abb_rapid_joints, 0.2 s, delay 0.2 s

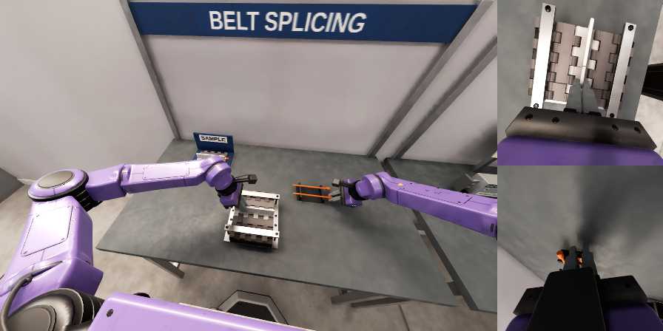R joints 115 55 36 99 96 37 -73, 560 -288 880, 32 26 -91, -94 -1 -34, 12. L joints 85 51 84 118 72 73 -45, 429 77 935, 0 -38 -92, -100 -1 0, 5. Torso joints 779. Base. Camera 129 12 1495, 67 10 -73, 15 -99 0
T_ROB_R: MoveAbsJ [115.5,55.0,35.9,98.9,96.4,37.0,-72.9], vmax, fine, tool0;
T_ROB_R: g_MoveTo 11.5;
T_ROB_L: MoveAbsJ [84.9,50.7,84.1,117.7,71.6,73.0,-45.0], vmax, fine, tool0;
T_ROB_L: g_MoveTo 5.1;
Set_torso [779.5];
Set_base [0.0,0.0,0.0];

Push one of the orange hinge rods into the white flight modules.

T_ROB_R: MoveAbsJ [120.5,56.9,34.9,102.2,95.0,40.5,-72.4], vmax, fine, tool0;
T_ROB_R: g_MoveTo 0.1;
T_ROB_L: MoveAbsJ [84.9,50.8,84.0,117.8,71.4,72.9,-44.9], vmax, fine, tool0;
T_ROB_L: g_MoveTo 30.1;
Set_base [-0.1,0.0,0.0];
